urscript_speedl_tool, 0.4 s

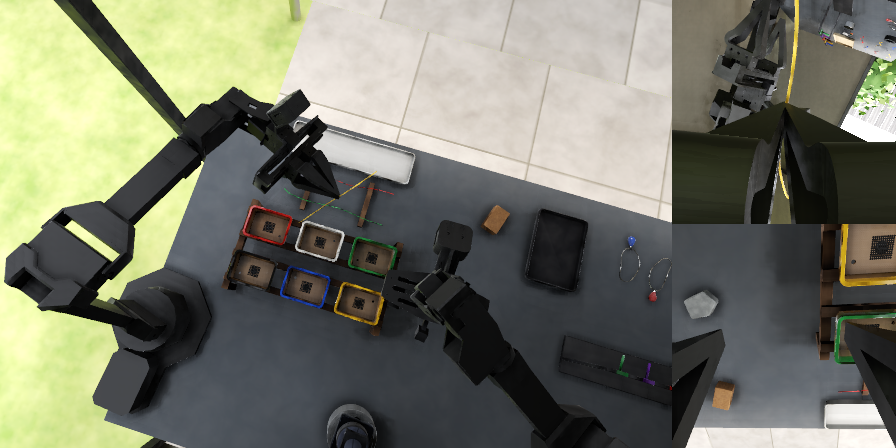R 152 676 4, 7 100 1, -95 6 30, 66. L 2 599 170, 76 15 -63, 57 31 76, 0. Camera 1697, 1 98 20, 100 -1 0

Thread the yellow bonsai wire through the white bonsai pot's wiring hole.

speedl(in_tool([0.000, 0.000, 0.000, 0.00, 0.00, 0.00]), a=5) # right
rq_move(0) # right
speedl(in_tool([0.005, -0.020, 0.063, -0.01, -0.21, 0.04]), a=5) # left
rq_move(255) # left
